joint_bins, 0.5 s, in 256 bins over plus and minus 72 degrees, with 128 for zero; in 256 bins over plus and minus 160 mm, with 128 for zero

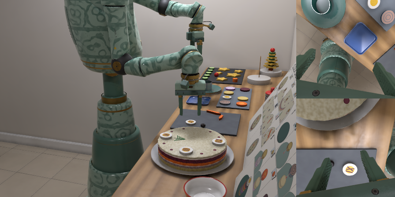R joints -1 -2 34 107 46 -130 117, 278 -410 937, 1 -1 -100, -97 25 -1, 56. L joints 66 9 -83 86 101 -110 111, 411 -11 1072, 0 0 -100, 0 -100 0, 110. Torso joints 536. Base. Camera -25 -1534 1391, 12 94 -32, 99 -14 -3

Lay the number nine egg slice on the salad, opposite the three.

126 124 111 121 113 145 131 130 128 128 128 128 128 128 128 255 128 128 128 128
